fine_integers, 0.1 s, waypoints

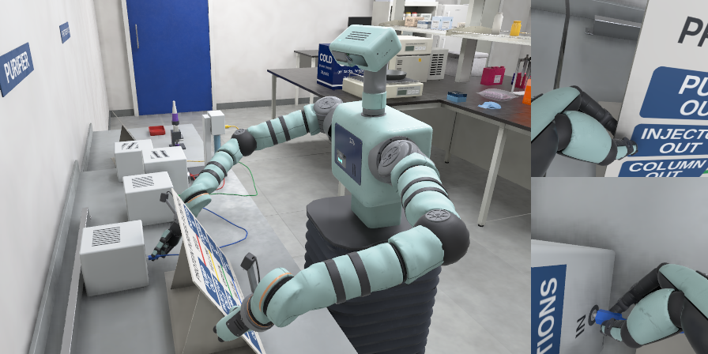R 651 -12 903, 67 68 -30, 4 -44 -90, 0, tips 13 32 104, 13 50 105, 6 38 54. L 496 404 1002, -12 -82 -56, -82 -24 52, 0, tips 13 -35 105, 14 -45 105, 6 -38 53. Base. Camera 585 1053 1582, -22 -89 -39, -97 23 1
65076,-1172,90267,-19051,4224,-7604,0,1282,3166,10424,1309,5020,10520,570,3792,5370,49619,40437,100221,19159,-10824,4249,0,1346,-3488,10454,1371,-4498,10536,571,-3765,5271,0,0,0

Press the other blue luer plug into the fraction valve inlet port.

66099,-951,90399,-19071,4240,-7570,0,1869,6584,8416,2111,1599,8320,553,3735,5344,49693,40449,100211,19171,-10816,4232,0,1758,-4927,9868,1698,-2932,9858,571,-3767,5263,25,24,3
